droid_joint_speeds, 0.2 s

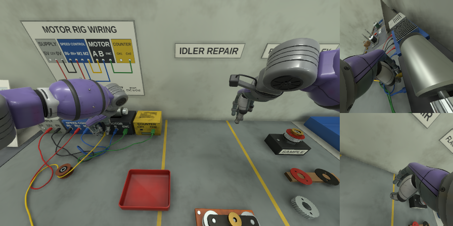R joints 152 75 -110 130 -113 90 -97, 455 -308 193, 0 0 -100, 87 -50 0, 26, tips 15 26 124, 23 67 125, 6 67 125, -10 40 66. L joints 124 21 -114 66 76 -98 130, 610 220 50, -4 1 -100, -7 -100 -1, 6, tips 13 -34 124, 24 -55 126, 6 -55 125, -10 -43 56. Torso joints 400. Base. Camera 182 -16 445, 79 -15 -59, -18 -98 0

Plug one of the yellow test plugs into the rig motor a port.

[0.00, -0.01, 0.00, -0.01, 0.00, 0.00, 0.00, 0.73, 0.000, 0.000, 0.000, 0.000, 0.000, 0.000, 0.000, 0.000, 0.000, 0.000, 0.000, 0.000, -0.03, -0.08, 0.01, -0.17, -0.01, 0.02, -0.09, 1.00, 0.004, -0.011, -0.005, 0.000, 0.005, 0.000, -0.001, 0.005, -0.004, 0.000, 0.000, 0.000, 0.000, 0.000, 0.000, 0.00]
